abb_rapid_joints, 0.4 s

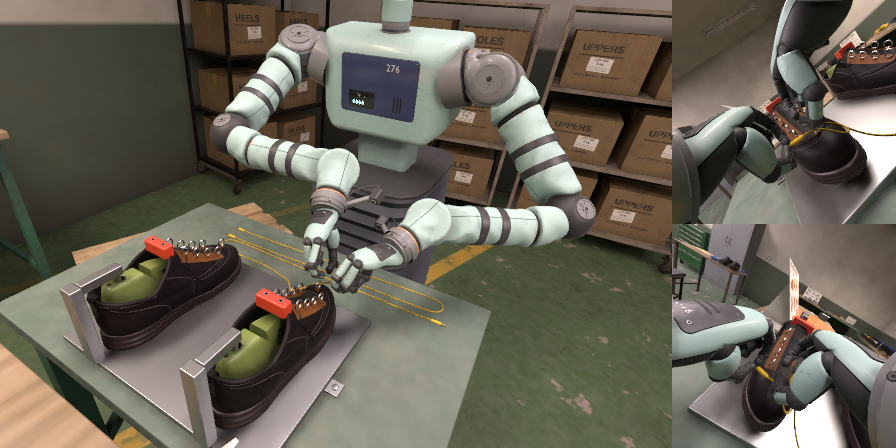R joints 66 16 -72 97 33 -93 129, 494 116 98, 27 32 -91, 96 -4 27, 6, tips 14 26 90, 15 53 92, 5 37 61. L joints 21 48 -38 119 6 -44 77, 501 149 82, 48 -31 -82, -82 17 -54, 0, tips 14 -33 90, 17 -43 92, 6 -37 53. Torso joints 242. Base. Camera 927 361 491, -76 -41 -50, -50 86 6
T_ROB_R: MoveAbsJ [65.8,15.7,-72.0,96.8,32.9,-92.8,128.8], vmax, fine, tool0;
T_ROB_R: g_MoveTo 6.2;
T_ROB_R: Set_thumb [14.4,25.8,90.2];
T_ROB_R: Set_index [14.7,52.6,91.9];
T_ROB_R: Set_middle [5.4,36.6,60.7];
T_ROB_L: MoveAbsJ [20.6,47.8,-37.6,118.7,5.8,-43.9,76.7], vmax, fine, tool0;
T_ROB_L: g_MoveTo 0.0;
T_ROB_L: Set_thumb [14.4,-32.7,90.2];
T_ROB_L: Set_index [17.0,-43.0,91.9];
T_ROB_L: Set_middle [5.7,-37.4,53.3];
Set_torso [242.3];
Set_base [0.0,0.0,0.0];

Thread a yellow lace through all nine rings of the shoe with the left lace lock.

T_ROB_R: MoveAbsJ [66.7,16.0,-72.4,95.8,32.6,-87.6,126.5], vmax, fine, tool0;
T_ROB_R: g_MoveTo 6.0;
T_ROB_R: Set_thumb [14.7,25.8,90.1];
T_ROB_R: Set_index [14.7,52.5,91.8];
T_ROB_R: Set_middle [5.3,36.6,61.9];
T_ROB_L: MoveAbsJ [18.8,46.9,-35.8,120.0,5.3,-47.1,78.0], vmax, fine, tool0;
T_ROB_L: Set_thumb [15.9,-37.6,86.8];
T_ROB_L: Set_index [17.2,-36.9,87.6];
T_ROB_L: Set_middle [5.7,-36.9,54.0];
Set_base [-0.1,0.1,0.0];
